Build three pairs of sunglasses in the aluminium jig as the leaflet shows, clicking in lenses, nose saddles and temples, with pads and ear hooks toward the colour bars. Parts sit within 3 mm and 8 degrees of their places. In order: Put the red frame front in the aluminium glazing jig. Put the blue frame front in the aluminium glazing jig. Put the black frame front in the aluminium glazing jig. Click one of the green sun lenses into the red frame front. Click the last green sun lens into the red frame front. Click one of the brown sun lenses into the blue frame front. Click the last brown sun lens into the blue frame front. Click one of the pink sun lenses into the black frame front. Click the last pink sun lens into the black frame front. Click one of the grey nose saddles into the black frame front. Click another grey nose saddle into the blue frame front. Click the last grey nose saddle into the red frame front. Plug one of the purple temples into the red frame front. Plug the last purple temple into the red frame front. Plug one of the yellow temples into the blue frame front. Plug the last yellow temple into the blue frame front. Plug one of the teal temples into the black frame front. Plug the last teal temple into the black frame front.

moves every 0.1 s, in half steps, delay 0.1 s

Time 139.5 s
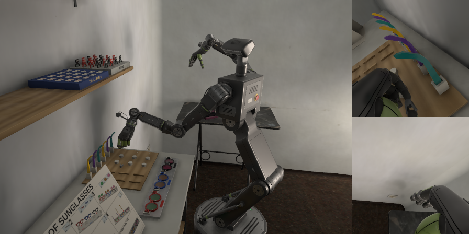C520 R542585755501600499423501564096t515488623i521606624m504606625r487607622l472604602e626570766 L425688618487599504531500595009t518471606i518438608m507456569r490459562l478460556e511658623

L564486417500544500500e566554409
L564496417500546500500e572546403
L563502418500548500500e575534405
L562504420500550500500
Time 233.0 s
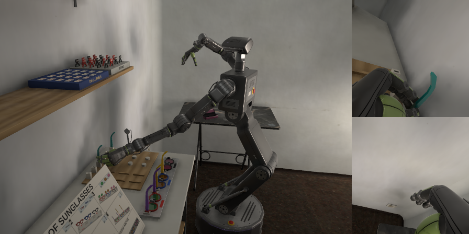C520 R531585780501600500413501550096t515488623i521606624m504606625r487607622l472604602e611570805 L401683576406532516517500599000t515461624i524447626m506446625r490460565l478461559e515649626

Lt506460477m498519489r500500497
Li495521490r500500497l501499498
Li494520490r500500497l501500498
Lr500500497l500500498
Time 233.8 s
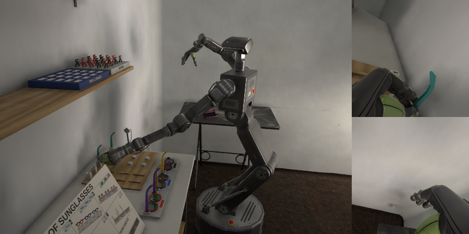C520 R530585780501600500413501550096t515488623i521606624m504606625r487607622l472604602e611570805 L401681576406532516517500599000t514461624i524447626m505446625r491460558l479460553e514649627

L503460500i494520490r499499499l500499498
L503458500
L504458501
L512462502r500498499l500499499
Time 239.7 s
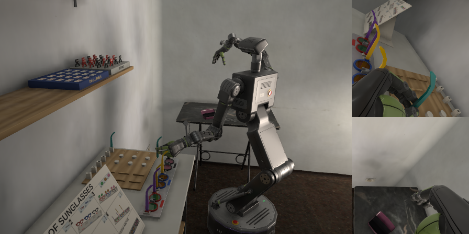C520 R591585798500600499435501576096t515488623i521606624m504606625r487607622l472604602e675570794 L483672579407532520521500598000t514460624i523447626m505446625r490457556l478458551e569677658

L556514435500494500500
L545512446500496500500e523504466
L534510461e515502478
L521508478
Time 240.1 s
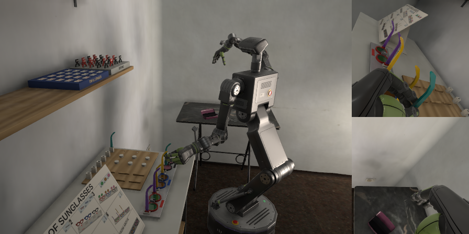C520 R591585797500600499435501576096t515488623i521606624m504606625r487607622l472604602e675570794 L495675566406532516517500599000t514460624i523447626m505446625r490457556l478458551e576679649

L510506491
L503500497
hold
hold
hold
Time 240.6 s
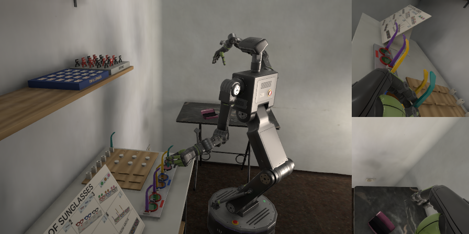C520 R591585797500600499435501576096t515488623i521606624m504606625r487607622l472604602e675570794 L497676563407532516516500599000t514460624i523447626m505446625r490457556l478458551e578679646

hold
L499500502
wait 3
L493500502499496502500
L484500503497492501500
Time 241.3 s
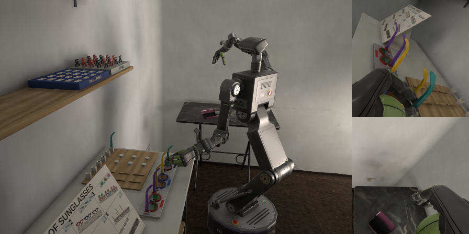C520 R591585797500600499435501576096t515488623i521606624m504606625r487607622l472604602e675570794 L496676564407532516516500599000t514460624i523447626m505446625r490457556l478458551e577679647

L480500503498492499500
L482502502498492499500
L487508501
L491514501500496500500
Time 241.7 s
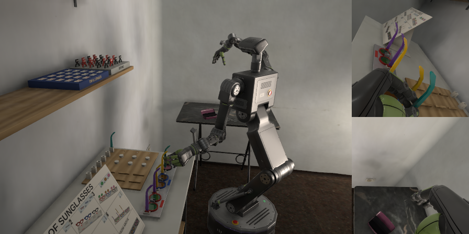C520 R591585797500600499435501576096t515488623i521606624m504606625r487607622l472604602e675570794 L492677564406532510511502599000t514460624i523447626m505446625r490457556l478458551e573678650

L496516499
L500514500499498502500
hold
hold
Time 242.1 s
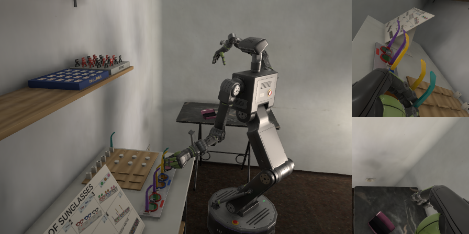C520 R591585797500600499435501576096t515488623i521606624m504606625r487607622l472604602e675570794 L491680564405532508509502600000t514460624i523447626m505446625r490457556l478458551e573678651

L502506501
L500514500
L500520500t505461478
L499522502
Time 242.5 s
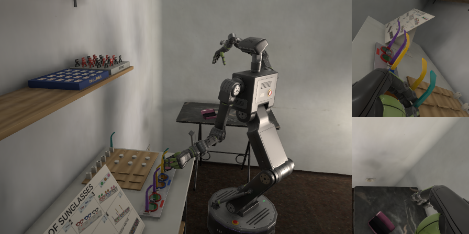C520 R591585798500600499435501576096t515488623i521606624m504606625r487607622l472604602e675570794 L491681564405531507508503600000t515460624i523447626m505446625r490457556l478458551e573678651

L499522502
L499522502
hold
hold
L500510500501502496500
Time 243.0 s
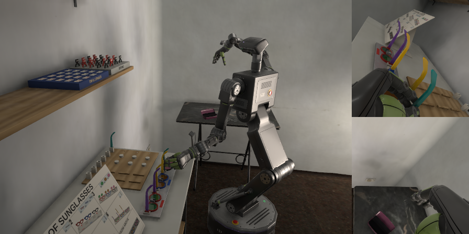C520 R592585798500600499435501576096t515488623i521606624m504606625r487607622l472604602e675570794 L491681564405530507508503600000t515460624i523446626m505446625r490457556l478458551e574678651

L500500500t502470485i496517492m500514492
L500498500t501489497i499506498m500505498
Lt501501500i501499500m500499500
Lt502503500i502497500m500497500
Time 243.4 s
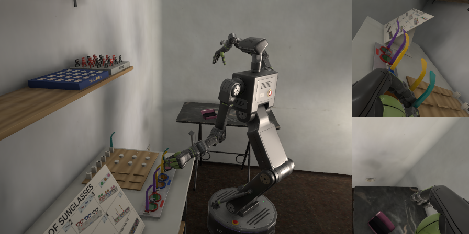C520 R591585798500600499435501576096t515488623i521606624m504606625r487607622l472604602e675570794 L491681564405531508509503600000t514461624i520446626m505446625r490457556l478458551e573678651

Lt501504500i501495500m500495500
Lt500505500i501493500m500494500r500502504l500501503
Li501495500m501496500r500501503
Li500498500r500502507l501502506
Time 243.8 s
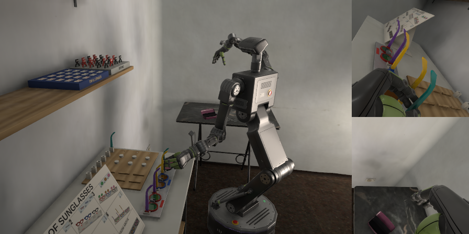C520 R591585797500600499435501576096t515488623i521606624m504606625r487607622l472604602e675570794 L491681564405531508509503600010t515465625i523441626m505441625r490457557l478459551e574678651

L504498500r500500504l501501503
L513494499r500500504l500500502
L525490496r500500502l500500502
L527488497r500500502
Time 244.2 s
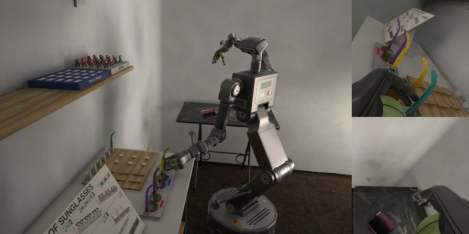C520 R591585797500600499435501576096t515488623i521606624m504606625r487607622l472604602e675570794 L492681564405531508509503600014t515467625i523439626m506439625r490459563l478460556e574679651

L524490498r500500502
L516494497r500501502l500500502
hold
hold
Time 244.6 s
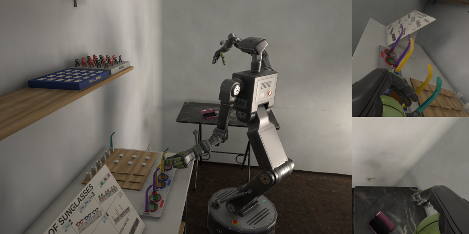C520 R591585797500600499435501576096t515488623i521606624m504606625r487607622l472604602e675570794 L497679564405531508509503600014t515468625i523439626m506439625r490459565l478461558e577679651

Ll501500501
L503498503t500504500i500497500m500496500
L510492519
L517488536e505498538
L510486548e484494556
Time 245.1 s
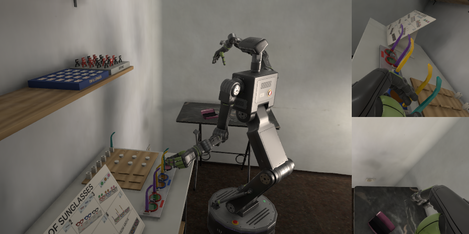C520 R591585797500600499435501576096t515488623i521606624m504606625r487607622l472604602e675570794 L498679565405532508509503600019t515470625i523437626m506436625r490460566l479461560e578679653

L492488555502502501500e458486568
L463494559e441478566
L435498559500504500500e445474556
L418502555e450474543
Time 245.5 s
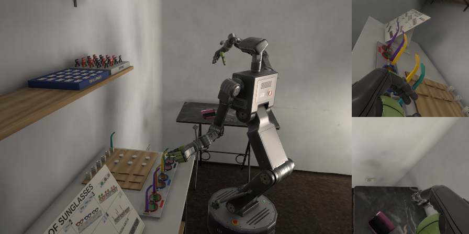C520 R592585798500600499435501576096t515488623i521606624m504606625r487607622l472604602e675570794 L495677577405531509510502600021t515471625i523436626m506435625r490460566l479461560e570676666

L414502549e451474533
L412500546502502501500e451474529
L412498546e449472524
L412498546500504500500e449468522
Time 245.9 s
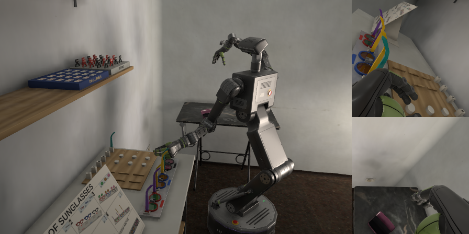C520 R591585798500600499435501576096t515488623i521606624m504606625r487607622l472604602e675570794 L476677589406531511512501599021t515471625i523436626m506435625r490460566l479461560e559670674

L411494546
L411492546502502501500
L412492546502502501500
L412494546
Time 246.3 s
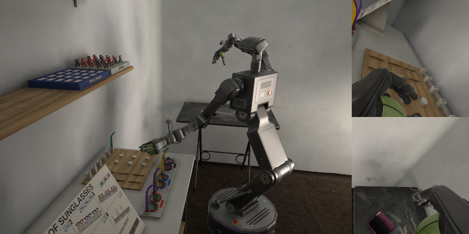C520 R591585798500600499435501576096t515488623i521606624m504606625r487607622l472604602e675570794 L455677600406531513514501599021t515471625i523436626m506435625r490460566l479461560e548663679

L412496546500502500500
L413498545
L416502543
L426506539500502500500
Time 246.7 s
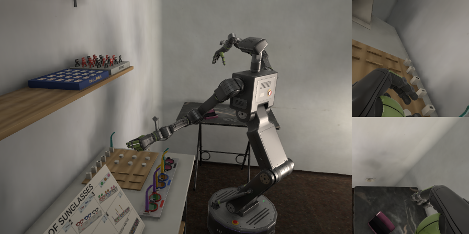C520 R591585798500600499435501576096t515488623i521606624m504606625r487607622l472604602e675570794 L435677610406531515516501599021t515471625i523436626m506435625r490460566l479461560e538655679

L439508531
L460506521
L478504513
L492500505
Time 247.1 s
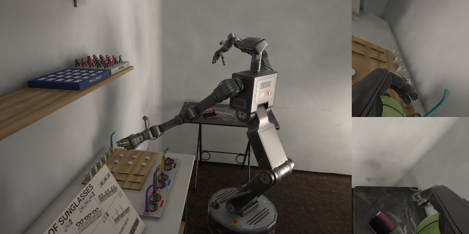C520 R591585797501600499435501576096t515488623i521606624m504606625r487607622l472604602e675570794 L421679617406531515516501599021t515471625i523436626m506435625r490460566l479461560e532651675

hold
L502496501
hold
L498498499
L479506505503500499500
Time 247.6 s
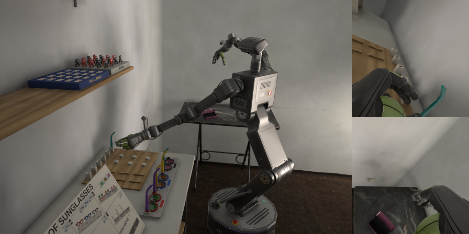C520 R591585797500600499435501576096t515488623i521606624m504606625r487607622l472604602e675570794 L419679618406531515516501599021t515471625i523436626m506435625r490460566l479461560e531650674

L460514511
L454512509
L464510506
L482504502
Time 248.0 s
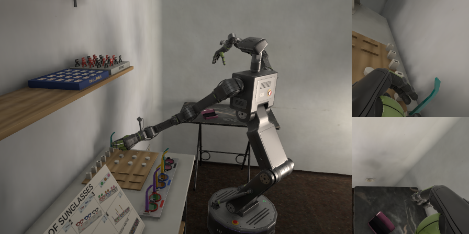C520 R591585798500600499435501576096t515488623i521606624m504606625r487607622l472604602e675570794 L412682620406531516516500599021t515471625i523436626m506435625r490460566l479461560e526648667

hold
L504496501
hold
Lt500493500i500506500m500505500
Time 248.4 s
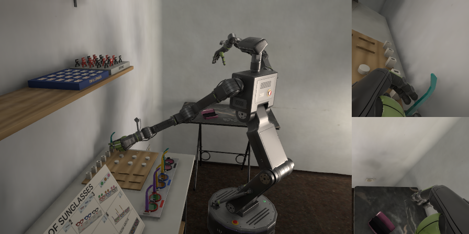C520 R591585797500600499435501576096t515488623i521606624m504606625r487607622l472604602e675570794 L409683620406531516516500599021t515471625i523436626m506435625r490460566l479461560e525647663

hold
Lt500494500i500507500m500505500
Lt500494500i500507500m500505500
Lt500495500i500507500m500505500
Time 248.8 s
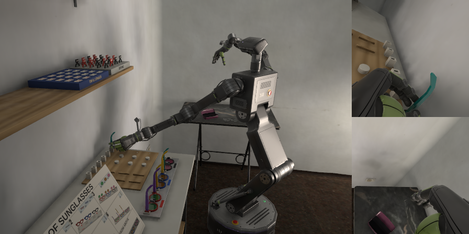C520 R591585797501600499435501576096t515488623i521606624m504606625r487607622l472604602e675570794 L409683620406531516516500599010t515465625i524442626m506440625r490460566l479461560e525647663

Lt500495500i500506499m500505500
Lt500499500i500503499m500506500
Lt500497499i500503499m500503500
Lt502480493i497510496m499506496r500500498l500500499
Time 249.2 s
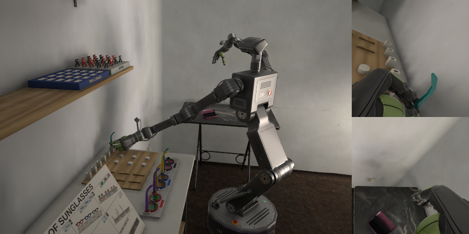C520 R591585797501600499435501576096t515488623i521606624m504606625r487607622l472604602e675570794 L409683620406531516516500599003t515463626i524446626m506445626r490460566l479461560e525647663

Lt504465484i495517493m499512492r500500497l500500497
Lt506456475i494523489m498518488
Lt506458476r500500497l501500497
Li498525488r500500497
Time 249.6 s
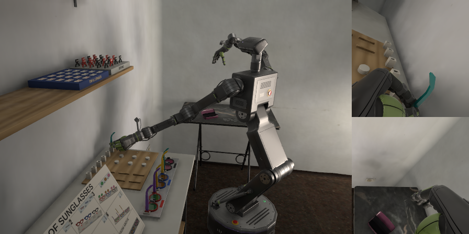C520 R591585797500600499435501576096t515488623i521606624m504606625r487607622l472604602e675570794 L409683620406531516516500599000t514460625i519447626m507446625r490460564l479460557e525647663

Lt506459476i495524488r500500497l501499498
Lr500500497l500500498
hold
Li493522489r500499497l500500498
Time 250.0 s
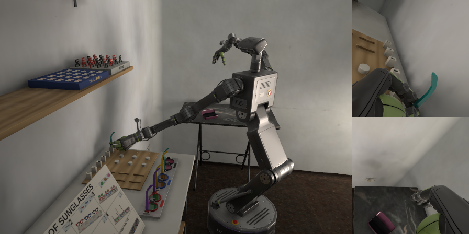C520 R591585797501600499435501576096t515488623i521606624m504606625r487607622l472604602e675570794 L409683620406531516517500599000t515461625i525448626m507446625r491460560l479460554e525647663

L503494497
L505492498
L505494498r499499498l500499498
hold
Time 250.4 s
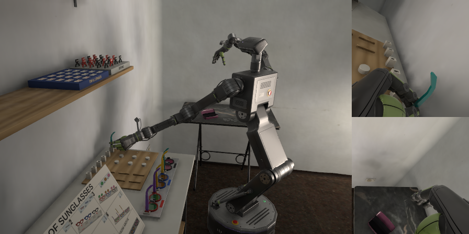C520 R591585797501600499435501576096t515488623i521606624m504606625r487607622l472604602e675570794 L409683620406531516517499599000t516461625i525448626m508446625r491459558l479460553e525647664

hold
L503482497r500498499l500499499
L505468498
L504460500
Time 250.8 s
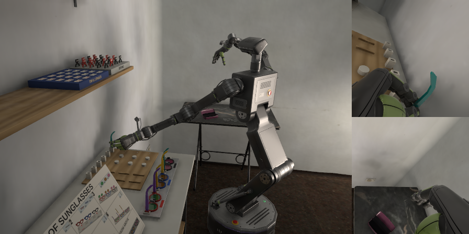C520 R591585797501600499435501576096t515488623i521606624m504606625r487607622l472604602e675570794 L409681620406531516517499599000t516461625i525448626m507446625r490458556l478458551e525647665

L503460499
L503456499
L504456500
L516462497
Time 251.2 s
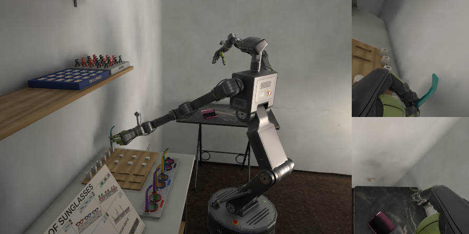C520 R591585797501600499435501576096t515488623i521606624m504606625r487607622l472604602e675570794 L409672620406531516516500599000t515461625i525448626m508446625r490457556l478458551e523641671

L533470491
L561480484
L587490477
L602498474500500500500
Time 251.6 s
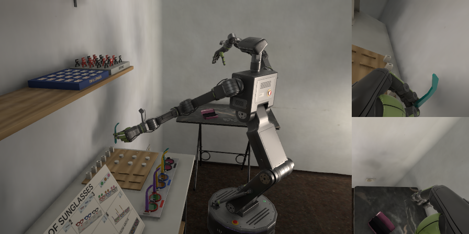C520 R591585797501600499435501576096t515488623i521606624m504606625r487607622l472604602e675570794 L419667617406532516516500599000t515461625i525448626m508446625r490457556l478458551e525639679

L604500473
L605500471e545534527
L603502470e545534521
L603504470e548538514
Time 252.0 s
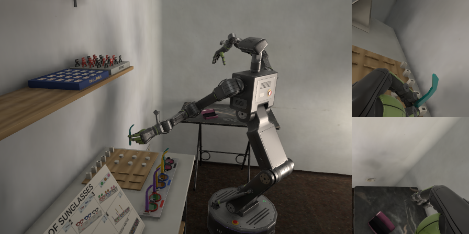C520 R591585797501600499435501576096t515488623i521606624m504606625r487607622l472604602e675570794 L442668611407532516516500599000t515461625i525448626m508446625r490457556l478458551e535647687

L604504472e550538508
L604504472e550540504
L605504471e552540498
L603506470e541530498
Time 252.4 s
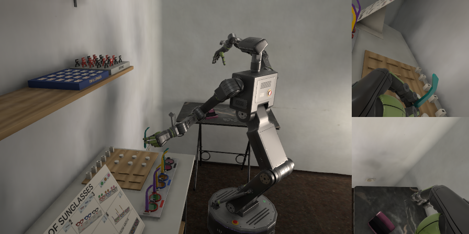C520 R591585798501600499435501576096t515488623i521606624m504606625r487607622l472604602e675570794 L465669605407532516516500599000t515461625i525448626m508446625r490457556l478458551e546655689

L602508472e520512503
L602512472e503500503
L599514475e503504497
L587516477e502506490
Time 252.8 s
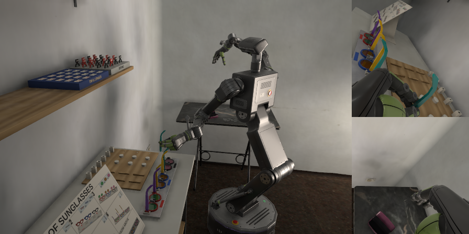C520 R591585798500600499435501576096t515488623i521606624m504606625r487607622l472604602e675570794 L488671599406532515516500599000t515461625i525448626m508446625r490457556l478458551e551659689

L573518480t507459476e505512487
L552512485e513514488
L531508490e515514493
L515504495e508508496
